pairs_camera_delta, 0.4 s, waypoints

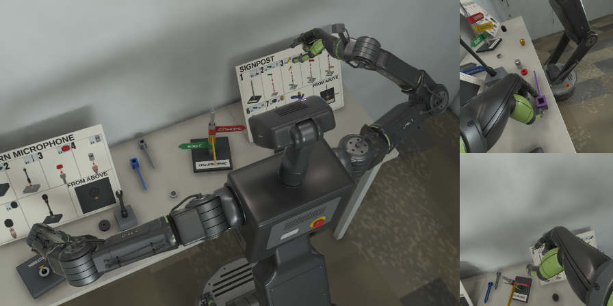R 191 -294 1523, -80 34 49, -2 -83 56, 26, tips 15 18 124, 15 76 126, 6 43 74, -10 40 66, -21 39 60. L -410 353 1624, 15 78 60, -85 42 -33, 10, tips 15 -28 124, 15 -61 125, 6 -44 70, -10 -40 62, -21 -39 56. Base. Camera 1590, 5 -56 -83

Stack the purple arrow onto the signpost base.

R: rotation rx=+0.0 ry=-0.4 rz=-0.7 grip=+1 thumb thumb_x=+0 thumb_y=+0 thumb_z=+0 index index_x=+0 index_y=+0 index_z=+0 middle middle_x=+0 middle_y=+0 middle_z=+0 ring ring_x=+0 ring_y=+0 ring_z=+0 little little_x=+0 little_y=+0 little_z=+0 | L: position x=+1 y=-6 z=-7 grip=-10 thumb thumb_x=+1 thumb_y=-20 thumb_z=-6 index index_x=+3 index_y=+18 index_z=-7 middle middle_x=+0 middle_y=+0 middle_z=-4 ring ring_x=+0 ring_y=+0 ring_z=-4 little little_x=+0 little_y=+0 little_z=-2 | base forward=+0 left=+0 turn_left=+0.0
